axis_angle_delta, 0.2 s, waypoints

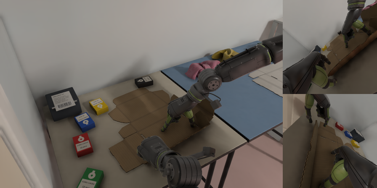R 516 65 12, 2 0 -100, 39 92 1, 73, tips 15 -14 122, 15 105 124, 6 44 74, -10 40 66, -21 39 60. L 436 238 40, 35 -3 -94, -93 11 -35, 33, tips 15 -14 125, 15 -82 126, 6 -44 72, -10 -40 64, -21 -39 57. Base. Camera 70 495 616, 69 -42 -59, -54 -84 -3

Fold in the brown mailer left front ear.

right position: -0.1 -0.2 -1.3; rotation: 0.32 0.64 0.70 0.4; gripper: 5.9; thumb: 0.0 0.9 0.3; index: 0.0 0.4 -0.2; middle: 0.0 0.0 -0.1; ring: 0.0 0.0 -0.1; little: 0.0 0.0 0.0
left position: 0.1 0.0 -0.1; rotation: 0.20 0.97 -0.17 0.1; gripper: 4.8; thumb: 0.0 1.1 0.0; index: 0.0 -0.8 -0.1; middle: 0.0 0.0 0.3; ring: 0.0 0.0 0.2; little: 0.1 0.0 0.1
base: 0.0 0.0 0.0
